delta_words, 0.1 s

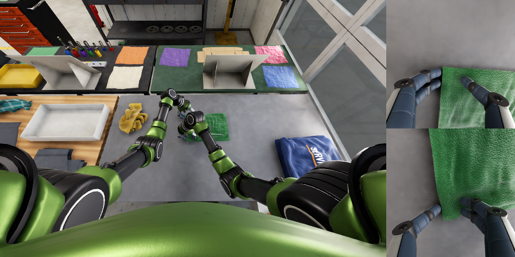R -31 819 365, 12 99 0, 99 -12 7, 36, tips 0 -27 145, 12 26 146, -12 26 147. L -43 820 537, 12 99 0, 99 -12 7, 36, tips 0 27 145, 12 -26 146, -12 -26 146. Base. Head 0 62. Camera 1640, 0 88 47, 100 0 0

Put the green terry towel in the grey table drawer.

R right 1 down 4 open 1t500500500i500500500m500501500 L right 1 down 4 open 1t500500500i500499500m500500500 B500500500 E501500
